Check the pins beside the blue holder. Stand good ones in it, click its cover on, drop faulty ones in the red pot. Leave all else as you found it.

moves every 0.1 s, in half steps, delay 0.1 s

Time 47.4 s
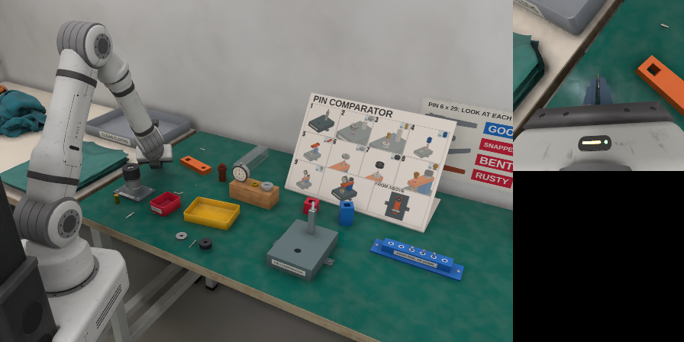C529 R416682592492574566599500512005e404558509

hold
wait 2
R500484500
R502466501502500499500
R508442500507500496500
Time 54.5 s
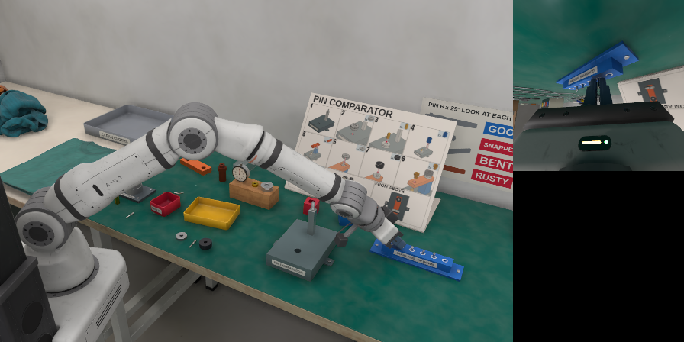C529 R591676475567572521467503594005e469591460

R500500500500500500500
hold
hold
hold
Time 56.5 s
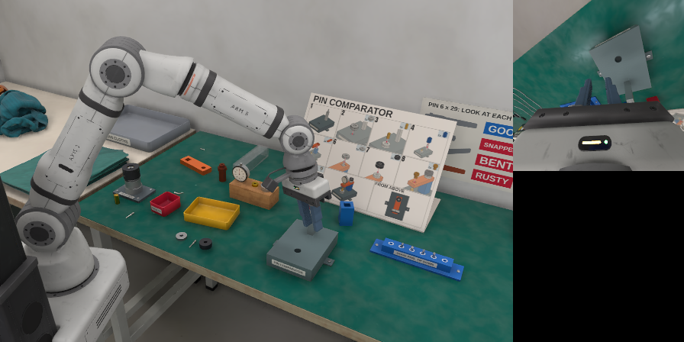C529 R528654463516598491437517576025e434556462

R387504513474486533500
R389504519476486530500
R388506523476486530500
R388508530476486530500
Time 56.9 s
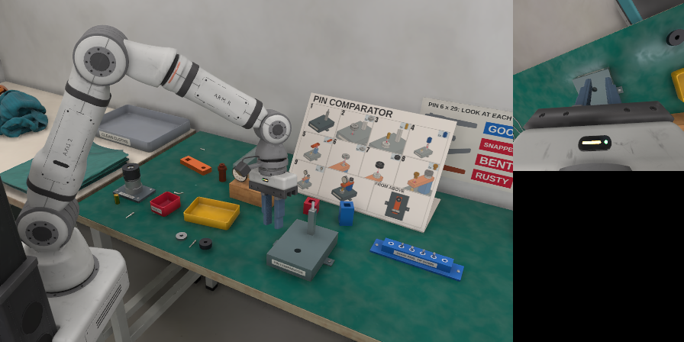C529 R505654467497597474427516566025e426552466

R390512535476486532500
R391514539476488532500
R392518543476488532500
R393524547476486530500
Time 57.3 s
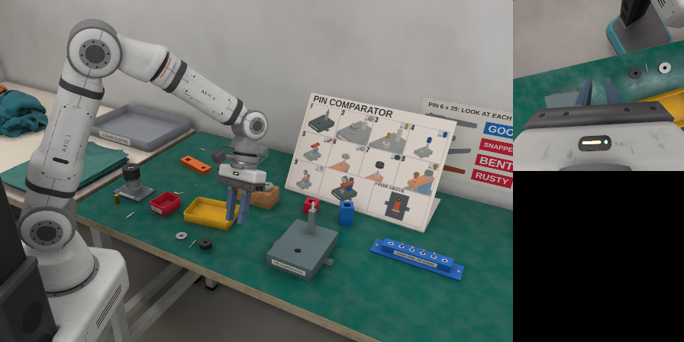C529 R485656473483589459419511558025e422551471

R400532551478486530500
R409540551479488527500
R425550543484492522500
R444554536489494518500
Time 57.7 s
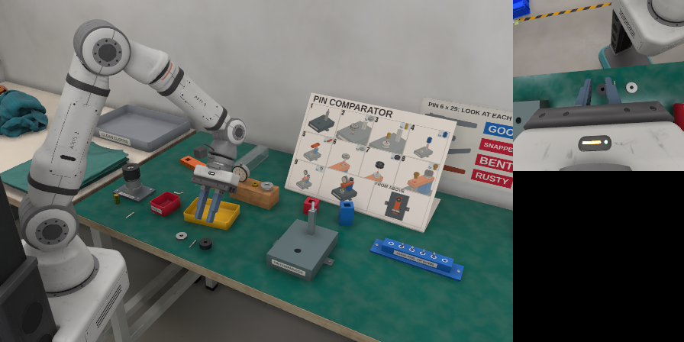C529 R464664484471576442412503548025e424554483

R465548523493496512500
R483536512
R493522504
R496512501501500502500
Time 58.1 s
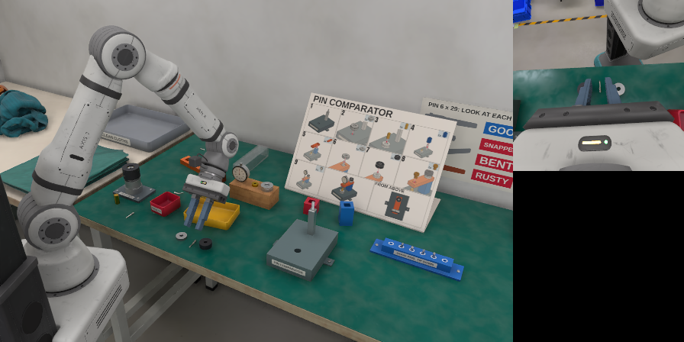C529 R459672487468572438411500546025e427558488

hold
R500502500
hold
hold
hold
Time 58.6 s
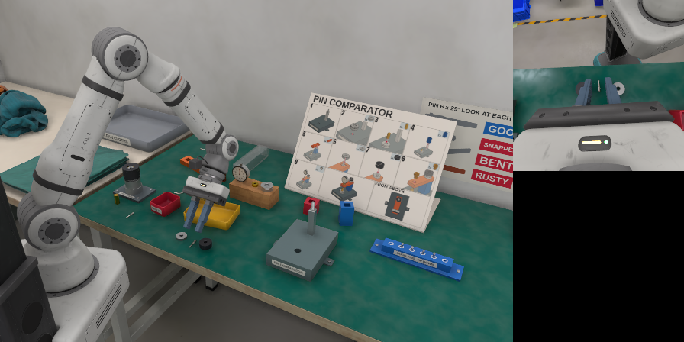C529 R459673487468572438411500546025e428559489

R499506502500500500488
R501512502
R501516502
R500518500
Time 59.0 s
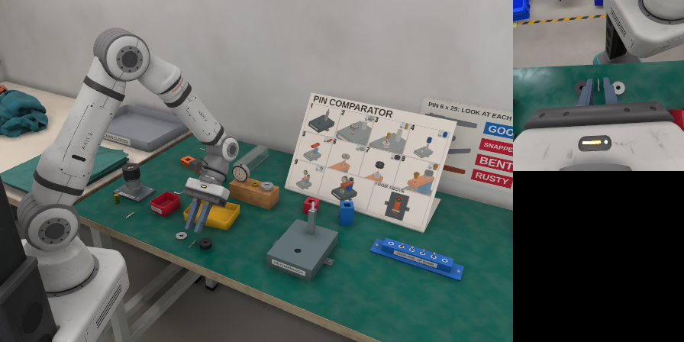C529 R459674487467572438411500546014e429559490

R500526500
R500534500
R500532500
R500522500
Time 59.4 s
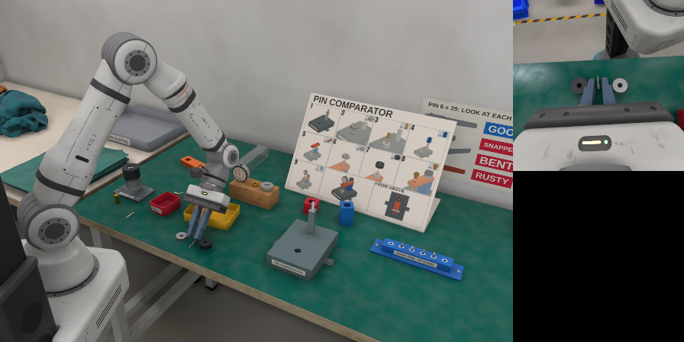C529 R459681487467572438411500547013e433563492

R500512500
R500506500
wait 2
R500502500500500500487
hold
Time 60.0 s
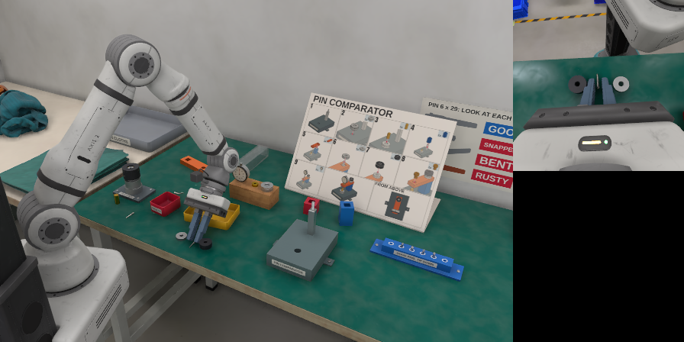C529 R459682487467572438411500547013e434563493

hold
hold
hold
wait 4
R502486499
